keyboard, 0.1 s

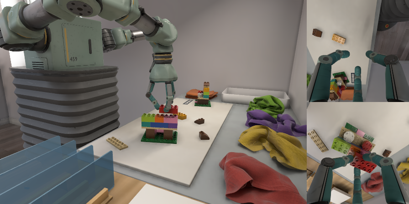R 37 181 665, 3 100 0, 98 -3 -19, 29, tips 0 -20 144, 21 10 146, -21 10 146. L 46 127 976, 0 100 0, -100 0 -5, 47, tips 0 31 147, 27 -16 146, -28 -16 147. Base. Camera 317, 0 24 97, 100 0 0

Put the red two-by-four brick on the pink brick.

R> f1 x15
